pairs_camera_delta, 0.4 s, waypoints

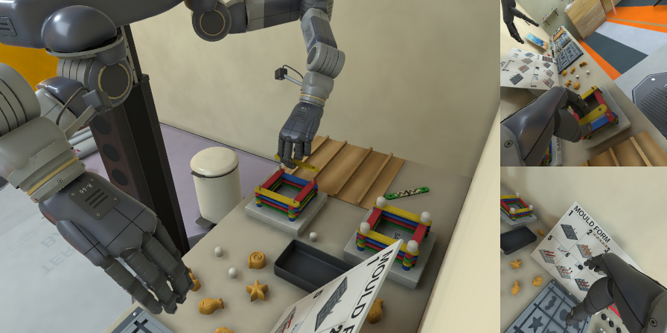R -129 124 433, 7 81 58, 90 20 -38, 96, tips 15 -12 123, 21 106 124, 4 106 125, -13 107 122, -28 104 102. L 103 -16 863, 7 81 58, 59 -51 63, 14, tips 15 -31 125, 24 -61 125, 6 -60 125, -10 -40 65, -21 -39 58. Base. Camera 1397, -7 -81 -58

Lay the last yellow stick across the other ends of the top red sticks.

R: position x=+0 y=+0 z=+0 rotation rx=-0.1 ry=+0.0 rz=+0.0 | L: position x=+2 y=+17 z=+14 rotation rx=+0.3 ry=+1.8 rz=+1.4 grip=-2 thumb thumb_x=+1 thumb_y=-2 thumb_z=-1 index index_x=+0 index_y=+1 index_z=+0 middle middle_x=+0 middle_y=+0 middle_z=-1 ring ring_x=+0 ring_y=+0 ring_z=+0 little little_x=+0 little_y=+0 little_z=+0 | base forward=+0 left=+0 turn_left=+0.0
